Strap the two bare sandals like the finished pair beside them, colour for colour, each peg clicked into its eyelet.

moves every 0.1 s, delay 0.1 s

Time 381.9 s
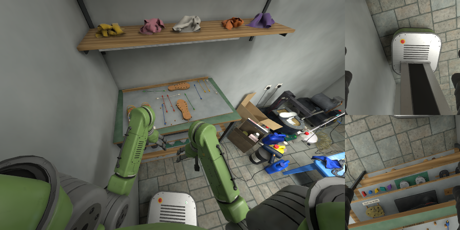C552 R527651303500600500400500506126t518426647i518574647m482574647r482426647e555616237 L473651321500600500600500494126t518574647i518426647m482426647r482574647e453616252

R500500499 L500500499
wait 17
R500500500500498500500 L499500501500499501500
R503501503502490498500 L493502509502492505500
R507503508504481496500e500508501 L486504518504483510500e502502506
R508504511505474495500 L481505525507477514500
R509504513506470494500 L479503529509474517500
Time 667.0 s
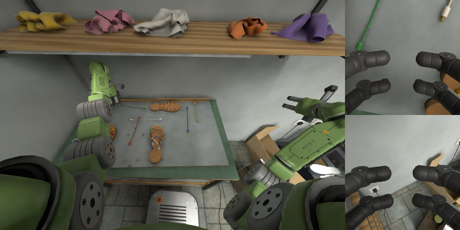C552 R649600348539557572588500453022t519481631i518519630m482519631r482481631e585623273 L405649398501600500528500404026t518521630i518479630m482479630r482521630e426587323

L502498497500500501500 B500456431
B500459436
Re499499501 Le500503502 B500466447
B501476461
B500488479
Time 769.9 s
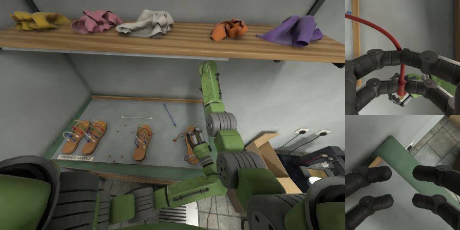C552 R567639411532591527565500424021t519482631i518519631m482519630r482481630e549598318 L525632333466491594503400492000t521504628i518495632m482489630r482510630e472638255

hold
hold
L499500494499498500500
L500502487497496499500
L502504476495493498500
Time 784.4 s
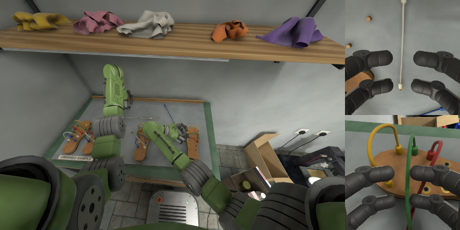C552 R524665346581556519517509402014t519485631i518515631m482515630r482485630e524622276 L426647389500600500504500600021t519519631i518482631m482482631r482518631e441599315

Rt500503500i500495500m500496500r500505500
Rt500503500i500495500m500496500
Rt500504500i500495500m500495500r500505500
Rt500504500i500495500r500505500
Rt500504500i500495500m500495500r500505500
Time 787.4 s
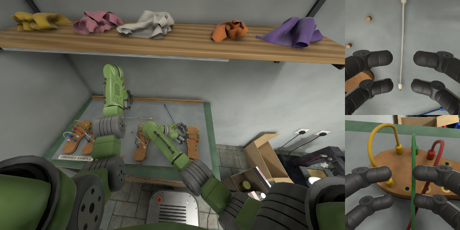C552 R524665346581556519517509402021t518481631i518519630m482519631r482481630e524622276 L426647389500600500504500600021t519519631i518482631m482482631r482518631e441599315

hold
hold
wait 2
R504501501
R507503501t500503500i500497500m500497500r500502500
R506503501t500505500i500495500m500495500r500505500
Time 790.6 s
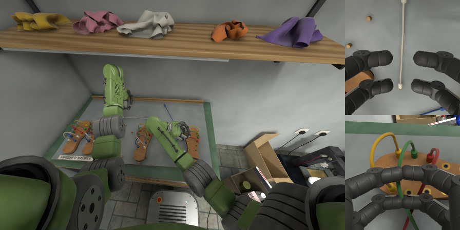C552 R526661346575565515510512401000t517495632i518505632m482504629r482495629e527621276 L426647389500600500504500600021t519519631i518482631m482482631r482518631e441599315

R503493511503516509500 L501499499
R503498512502514505500
R502500509501510503500
R501501505501506502500
hold
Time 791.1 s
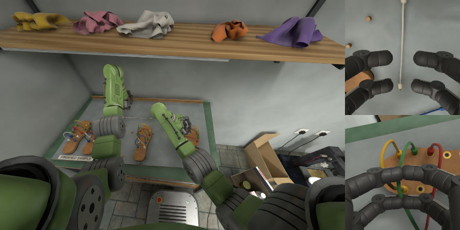C552 R527658350567574501483516403000t517495632i518505632m482504629r482495629e526614284 L426647389500600500504500600021t519519631i518482631m482482631r482518631e441599314

hold
hold
hold
R501499499
hold
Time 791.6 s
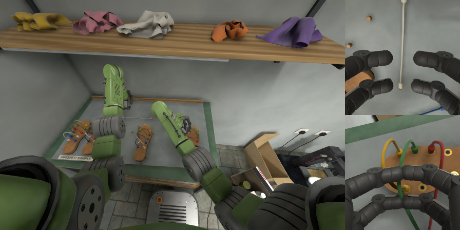C552 R527658351566575500481517403000t517495632i518505632m482504629r482495629e526614285 L426647389500600500504500600021t519519631i518482631m482482631r482518631e441599315

hold
hold
hold
hold
hold
R500500501500501498500
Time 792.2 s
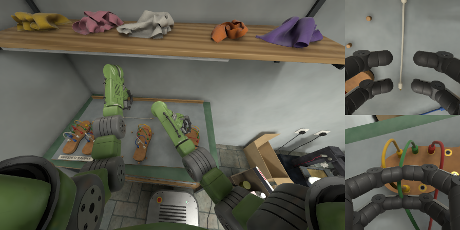C552 R527658351567575500481517403000t517495632i518505632m482504629r482495629e526614285 L426647389500600500504500600021t519519631i518482631m482482631r482518631e441599314

R499501504501503496500
R498503508503504494500
R498507509503505493500
R499510508502505494500
R499512504501504496500
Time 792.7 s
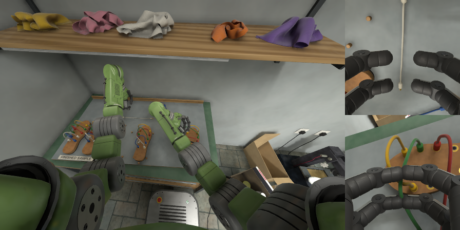C552 R526660355573568497476521405000t517495632i518505632m482504629r482495629e523614290 L426647389500600500504500600021t519519631i518482631m482482631r482518631e441599314

R500510501500503498500
R501506499500501499500t501526474i500463458m500466466r500534466
Rt501518482i500471471m500474478r500527477
R501500499500500500500t501501494i500492490m500495494r500506494
Rt501488500i500511498m500512501r500489501
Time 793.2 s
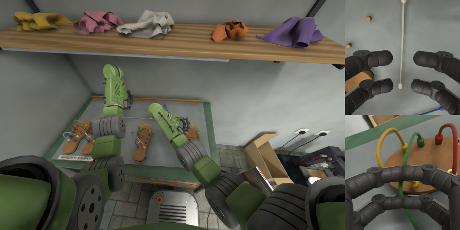C552 R526664356575566495474522406000t518496630i518505631m482504629r482494629e520614294 L426647389500600500504500600021t519519631i518482631m482482631r482518631e441599314

Rt500486502i500514501m500515502r500486502
Rt500489503i500513502m500517503r500484503
Rt500494501r500490502
R501499498m500503500r500497500
Rt500498499m500499500r500501500
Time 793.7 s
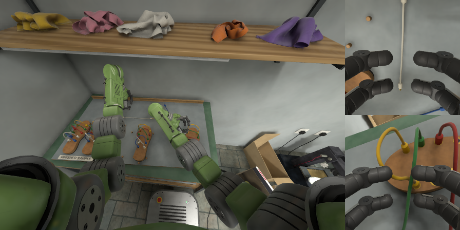C552 R526664356575566494474522406020t519482631i518517631m482521630r482480631e520614294 L426647389500600500504500600021t519519631i518482631m482482631r482518631e441599314

Ri500501500m500497500
hold
hold
hold
Rt500500501
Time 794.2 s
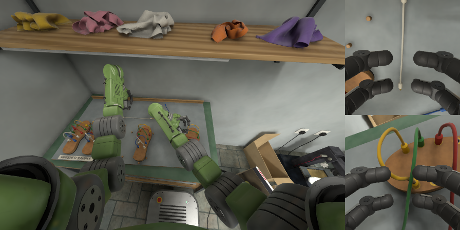C552 R526664356575566494474522406022t518481630i518518631m482519630r482481631e520614294 L426647389500600500504500600021t519519631i518482631m482482631r482518631e441599314

hold
hold
hold
R498496499501499501500
R494491499502498503500
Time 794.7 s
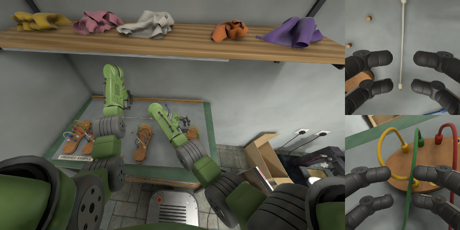C552 R526664356575566494474522406022t519481630i518519631m482518630r482481631e520614294 L426647389500600500504500600021t519519631i518482631m482482631r482518631e441599314

R489486498503497505500t500500501
R484484496504497507500t500501500
R479488492503498508500
R476495487502498509500
R474504482500499510500
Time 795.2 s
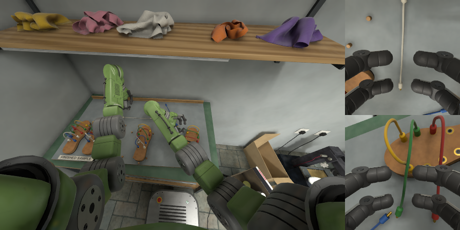C552 R517659354568573501476524406021t519481631i518519631m482518630r482481631e520613290 L426647389500600500504500600021t519519631i518482631m482482631r482518631e441599314

R473511479499500510500
R479517483498501509500
R487521488497502506500
R495519494497502504500
R499513498
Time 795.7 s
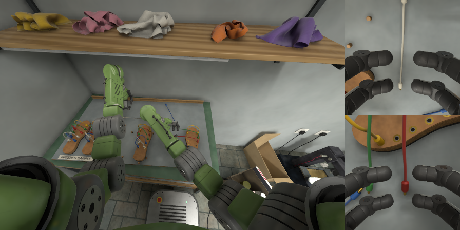C552 R506667347557582499472518406021t519482631i518519631m482518630r482481631e519616286 L426647389500600500504500600021t519519631i518482631m482482631r482518631e441599315

R502506499
R502501499
hold
hold
R503502499499502501500
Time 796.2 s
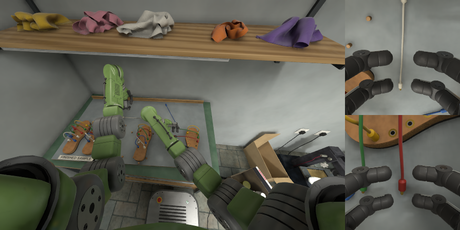C552 R506669347556583498471517406021t519482631i518519631m482518630r482481631e519618287 L426647389500600500504500600021t519519631i518482631m482482631r482518631e441599314

R505506499498504501500
R508511499498506502500
R510514499498507503500
R511514499498505502500
R509512498499503501500
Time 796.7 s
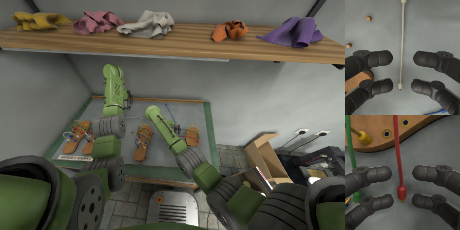C552 R509675346553584490462513408021t519482631i518519631m482518630r482481631e520620289 L426647389500600500504500600021t519519631i518482631m482482631r482518631e441599314

R507508498
R505505498
hold
hold
hold
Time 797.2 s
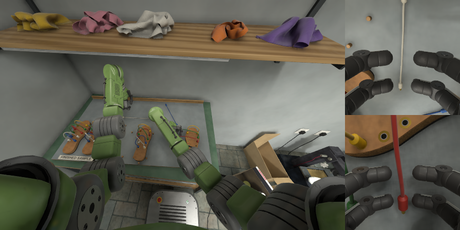C552 R512678346552584489461512409021t519482631i518519631m482518630r482481631e522623289 L426647389500600500504500600021t519519631i518482631m482482631r482518631e441599314

Rt500505500i500495500m500495500r500505500
hold
Ri500495500m500495500r500505500
Rt500503500i500495500m500495500r500505500
Rt500503500i500495500m500495500r500505500
Rt500503500i500495500m500498500r500502500
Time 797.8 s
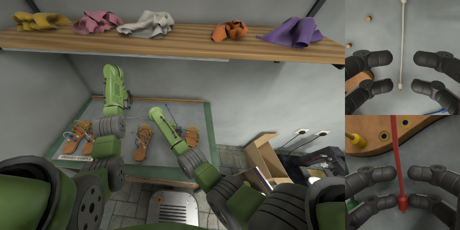C552 R511678346552584489461512409009t519487631i518513631m482513631r482487631e522623289 L426647389500600500504500600021t519519631i518482631m482482631r482518631e441599314

Rt500504500i500495500m500501500r500500499
Rt500504500i500495500
Rt500504500i500495500
Rt500505499i500494499
Rt500501498i500497498m500498499r500501499
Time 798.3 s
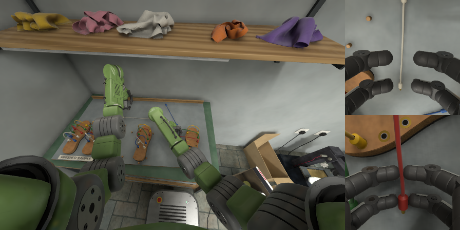C552 R511678346552584489461512409002t519490632i518508632m482514631r482487631e522623289 L426647389500600500504500600021t519519631i518482631m482482631r482518631e441599314

Rt500512491i500482487m500482489r500517490
Rt500521482i500469472m500469476r500530477
Rt500527475i500464460m500464465r500535466
Rt500526477i500464463m500465467r500534468
Ri500465465
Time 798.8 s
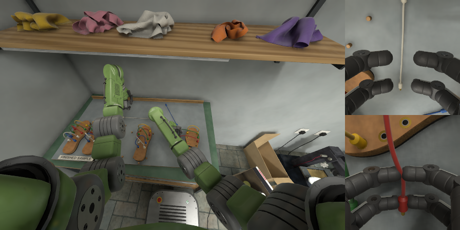C552 R511678346552584489461512409000t518493628i518506629m482510629r482490628e522623289 L426647389500600500504500600021t519519631i518482631m482482631r482518631e441599314

Rt501523481i500465467r500534471
Rt502523481i500463466m500464468r500534470
Rr500535470
Rt502524480i500462464m500463467r500536469
hold
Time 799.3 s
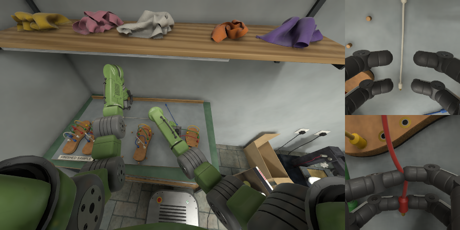C552 R511678346552584489461512409000t516496626i518507629m482511629r482490627e522623289 L426647389500600500504500600021t519519631i518482631m482482631r482518631e441599314

hold
Rt502524479i500462463m500462466
R501496498501498499500t501525478m500462465r500536468
R503491498502494496500i500463463
R505485497503488493500t498525479
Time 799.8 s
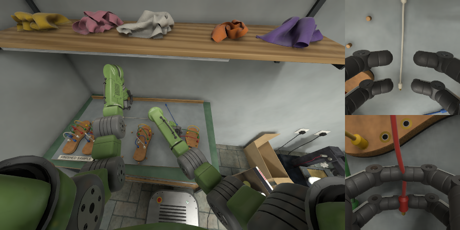C552 R512677346554584491463513408000t519495628i518504629m482511629r482491628e522623288 L426647389500600500504500600021t519519631i518482631m482482631r482518631e441599314

R507479497505481488500r500536467
R509476496506475484500t500525478
R511476494506472480500
R512479493506471479500
R512483493506472478500i500463462
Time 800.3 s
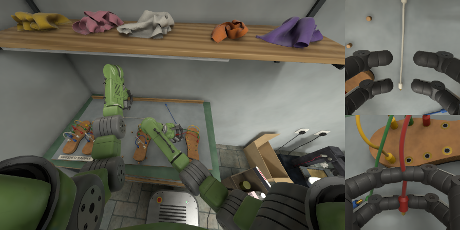C552 R516666346570567522506526404000t518496629i518505630m482511629r482490628e524625276 L426647389500600500504500600021t519519631i518482631m482482631r482518631e441599315

R512488493506473477500
R513492493506473475500
R513496493505474474500
R512500494506475474500
R511503496506477475500
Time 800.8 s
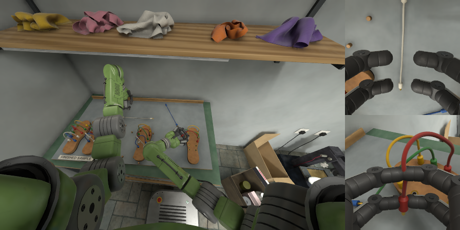C552 R522660344571533562559520422000t518496629i518505630m482511629r482490628e536635258 L426647389500600500504500600021t519519631i518482631m482482631r482518631e441599315

R511505499506479475500
R511506503505483479500
R511506507504489486500
R510505508502494493500
R507505507
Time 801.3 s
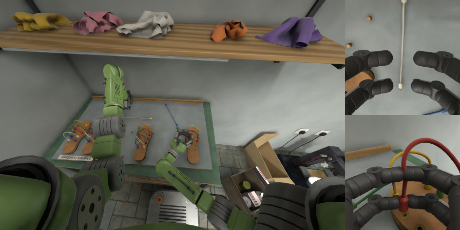C552 R526662346556505583583501444000t518496629i518505630m482511629r482490628e549640247 L425647389500600500504500600021t519519631i518482631m482482631r482518631e440599315

R504504504
hold
Ri500463461
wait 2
R501501500
R500503500499500499500
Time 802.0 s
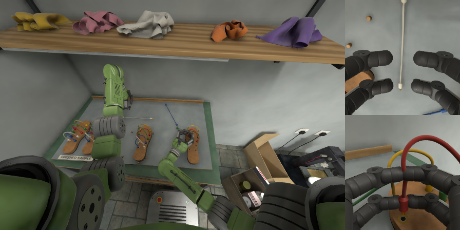C552 R528663348555504583583500445000t518496629i518505630m482511629r482490628e549641247 L426647389500600500504500600021t519519631i518482631m482482631r482518631e441599315

R500506500499500498500
R500508500499501498500
R501510500
R501510499
R501512498
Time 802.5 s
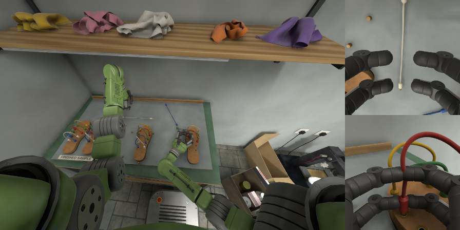C552 R528666349556503583583497444000t518496629i518505630m482511629r482491628e548641248 L426647389500600500504500600021t519519631i518482631m482482631r482518631e441599315

R501513499
R502513499
R502511500
R502510499
hold
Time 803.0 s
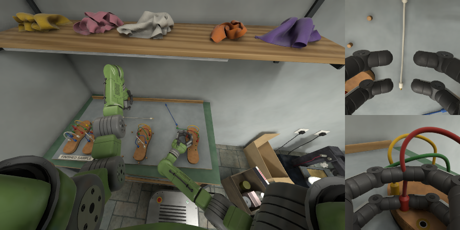C551 R527669350556503583583498444000t518496629i518505630m482512630r482491628e547642250 L426647390500600500504500600021t519519631i518482631m482482631r482518631e441599316

hold
R502505499i500463462r500535468
R502500499t500517486i500472475m500469476r500527479
R501500499t500500497i500493493m500488493r500509495
R501500499t500487501i500511500m500505500r500493502
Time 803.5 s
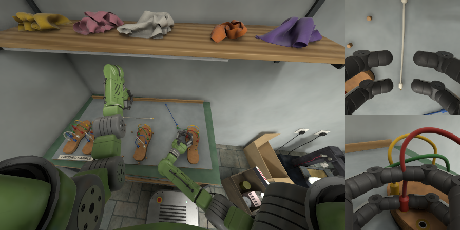C552 R528669349556504583583497444000t518495629i518505630m482511630r482491629e548642249 L426647390500600500504500600021t519519631i518482631m482482631r482518631e441599316

Rt500486502i500515500m500507500r500490502
Rt500486503i500518502m500508500r500489502
Rt500494501i500514501
Rt500499500i500506501m500502501r500498501
Ri500499500m500499500r500501500
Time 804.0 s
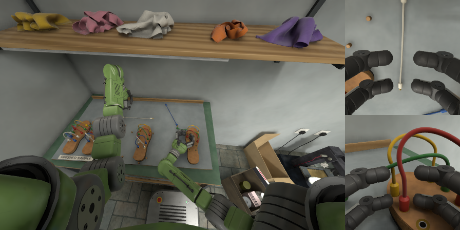C552 R528669348556504583583497444026t518480631i518522630m482520630r482480631e548642248 L426647389500600500504500600021t519519631i518482631m482482631r482518631e441598315

R500499498i500496500
R499498496
R496497492
R492492486
R488486481
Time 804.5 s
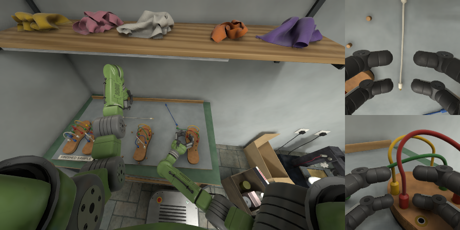C552 R526668346556504583583497444022t518481631i518519630m482519630r482481631e548642248 L426647389500600500504500600021t519519631i518482631m482482631r482518631e441599315

R486477481502500502500
R485469485505500506500
R483468496509502514500
R481471510512504522500
R481479521510509528500
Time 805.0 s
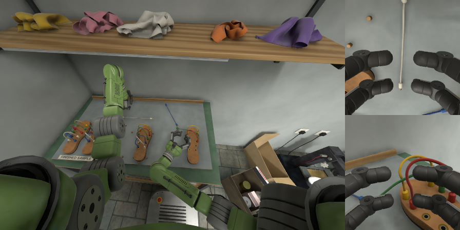C552 R518655341556504582581514444022t518481631i518519630m482519630r482481631e548640247 L425647389500600500504500600021t519519631i518482631m482482631r482518631e440599315

R482488527504514531500
R485495528497519532500
R487499526492522531500
R490503523489525530500
R491506521488527528500
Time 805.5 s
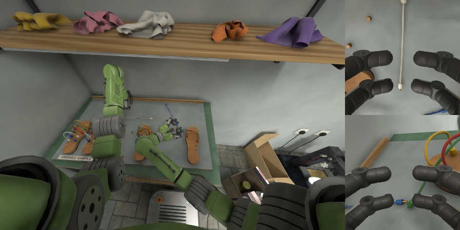C552 R510652354569538561542548423022t518481631i518519630m482519630r482481631e529634263 L426647389500600500504500600021t519519631i518482631m482482631r482518631e441599315

R493509520487529526500
R494511519487530525500
R495514517487532523500
R498517513487532521500
R503519508489527516500
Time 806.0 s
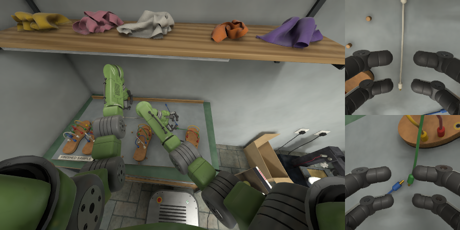C552 R507660362564576510475533409022t518481631i518519630m482519630r482481631e514615291 L426647389500600500504500600021t519519631i518482631m482482631r482518631e441599314

R508520503493518511500
R510517499497509506500
R509512498499503503500
R505506497
hold
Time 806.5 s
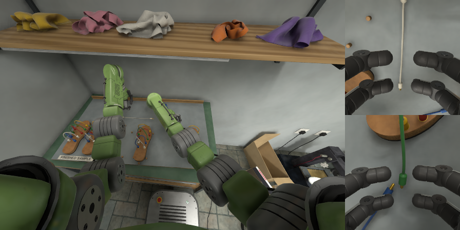C552 R509669363553584488451519415022t518481631i518519630m482519630r482481631e515609304 L426647389500600500504500600021t519519631i518482631m482482631r482518631e441599314

hold
hold
R504502497501503499500e501506502
R507505496502506498500e501506502
R511511494502508496500
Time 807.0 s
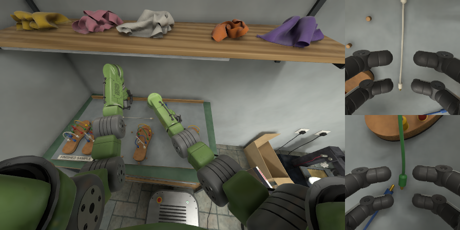C552 R510669363554584487449520417022t518481631i518519630m482519630r482481631e516608304 L426646389500600500504500600021t519519631i518482631m482482631r482518631e441597314

R513512493502509496500
R512514493502507497500
R510510495501504498500
R507507496500502499500
R505504497
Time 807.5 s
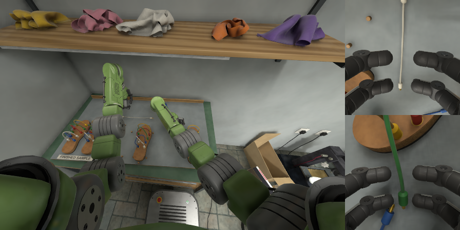C552 R515675361556581483441525423022t518481631i518519630m482519630r482481631e517611304 L426645389500600500504500600021t519519631i518482631m482482631r482518631e441598314

hold
hold
hold
Rt500504500i500495500m500495500r500505500
hold
Rt500504500i500495500m500495500r500505500
